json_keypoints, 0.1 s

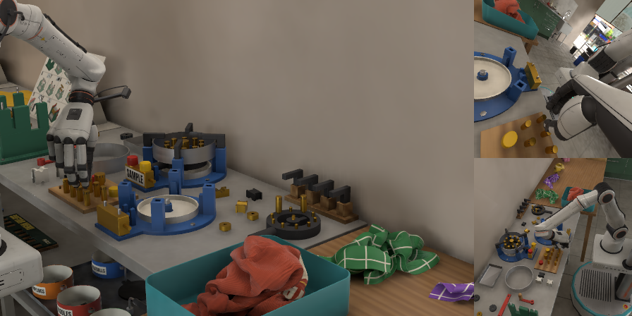R 434 130 886, -4 -3 -100, -77 -64 5, 24, tips 21 44 176, 34 89 178, 9 89 178, -14 57 94, -30 55 84. Base. Camera -455 -1437 1513, 64 70 -31, 74 -68 -1
{"arm": {"points": [438.3, 134.0, 1005.5, 450.6, 144.4, 884.6, 417.2, 116.5, 886.7], "thumb": [21.3, 44.2, 176.4], "index": [33.9, 89.1, 178.3], "middle": [9.2, 89.1, 177.7], "ring": [-13.8, 57.4, 93.8], "little": [-30.0, 55.3, 84.3]}, "base": [0.0, 0.0, 0.000]}

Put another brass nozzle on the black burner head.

{"arm": {"points": [438.8, 133.2, 1001.2, 451.5, 143.7, 880.3, 417.6, 115.3, 882.4], "thumb": [21.4, 43.3, 176.4], "index": [34.0, 89.6, 178.2], "middle": [9.2, 89.6, 177.8], "ring": [-13.9, 57.4, 94.0], "little": [-29.4, 55.1, 83.5]}}
